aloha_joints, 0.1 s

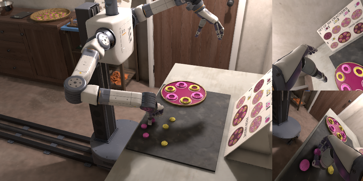R joints 31 77 -46 102 113 -71 -82, 406 -352 12, 0 0 -100, -7 100 0, 14, tips 17 26 106, 18 66 108, 7 43 71, -10 40 63, -21 39 57. L joints 113 14 -85 82 76 -90 68, 599 -15 356, 0 0 -100, -100 0 0, 96, tips 15 12 123, 21 -106 124, 4 -106 125, -13 -107 122, -28 -104 102. Torso joints 641. Base. Camera 781 -1352 894, -35 76 -54, 92 38 -6
[1.965, 0.243, -1.480, 1.431, 1.325, -1.565, 1.179, 1.00, 0.015, 0.012, 0.123, 0.021, -0.106, 0.124, 0.004, -0.106, 0.125, -0.013, -0.107, 0.122, -0.028, -0.104, 0.102, 0.545, 1.343, -0.795, 1.784, 1.978, -1.233, -1.436, 0.15, 0.017, 0.026, 0.106, 0.018, 0.066, 0.108, 0.007, 0.043, 0.071, -0.010, 0.040, 0.063, -0.021, 0.039, 0.057, 0.641, 0.000, 0.000, 0.000]

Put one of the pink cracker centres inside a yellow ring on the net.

[1.965, 0.243, -1.480, 1.431, 1.325, -1.565, 1.178, 1.00, 0.015, 0.012, 0.123, 0.021, -0.106, 0.124, 0.004, -0.106, 0.125, -0.013, -0.107, 0.122, -0.028, -0.104, 0.102, 0.546, 1.344, -0.794, 1.785, 1.979, -1.235, -1.435, 0.00, 0.017, 0.030, 0.105, 0.018, 0.062, 0.106, 0.007, 0.043, 0.068, -0.010, 0.040, 0.060, -0.020, 0.039, 0.055, 0.641, 0.000, 0.000, 0.000]
